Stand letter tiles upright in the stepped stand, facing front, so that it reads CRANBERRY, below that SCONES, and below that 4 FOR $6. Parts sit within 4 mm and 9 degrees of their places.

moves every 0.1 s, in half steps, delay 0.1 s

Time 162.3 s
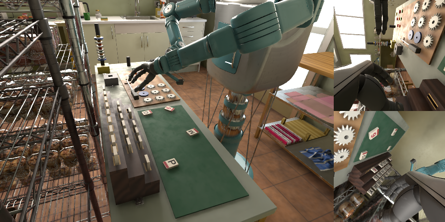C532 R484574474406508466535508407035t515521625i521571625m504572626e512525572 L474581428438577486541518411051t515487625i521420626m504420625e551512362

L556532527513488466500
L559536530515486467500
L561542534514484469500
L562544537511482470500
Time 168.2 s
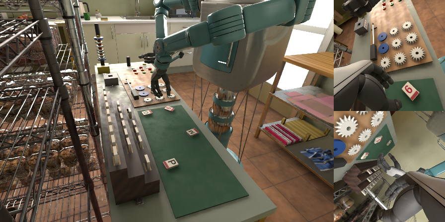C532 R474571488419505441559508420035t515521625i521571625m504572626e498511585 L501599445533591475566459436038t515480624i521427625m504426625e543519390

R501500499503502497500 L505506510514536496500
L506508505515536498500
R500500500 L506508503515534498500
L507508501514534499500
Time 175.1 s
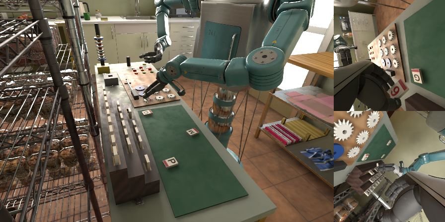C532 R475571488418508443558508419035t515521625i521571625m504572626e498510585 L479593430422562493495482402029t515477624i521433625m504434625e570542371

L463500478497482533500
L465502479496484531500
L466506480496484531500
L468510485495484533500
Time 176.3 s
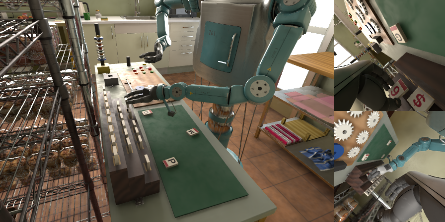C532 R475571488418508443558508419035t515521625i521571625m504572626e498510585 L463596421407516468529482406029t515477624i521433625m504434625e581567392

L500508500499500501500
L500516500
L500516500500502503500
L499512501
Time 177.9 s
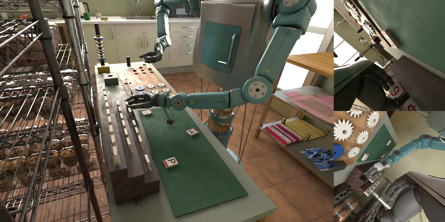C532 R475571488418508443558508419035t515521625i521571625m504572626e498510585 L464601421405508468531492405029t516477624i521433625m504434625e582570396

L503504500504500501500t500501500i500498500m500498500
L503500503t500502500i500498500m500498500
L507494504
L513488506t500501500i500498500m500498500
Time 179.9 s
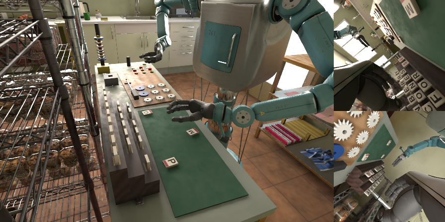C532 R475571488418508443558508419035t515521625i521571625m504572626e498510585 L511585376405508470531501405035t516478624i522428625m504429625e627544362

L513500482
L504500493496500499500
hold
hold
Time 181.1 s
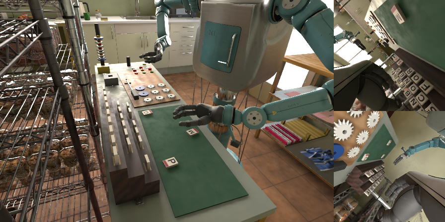C532 R475571488418508443558508419035t515521625i521571625m504572626e498510585 L514585372405508469531494405035t516478624i522428625m504429625e629542361

hold
hold
hold
hold
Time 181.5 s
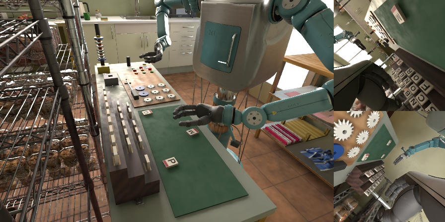C532 R475571488418508443558508419035t515521625i521571625m504572626e498510585 L514585372405508469531494405035t516478624i522428625m504429625e629542361

done
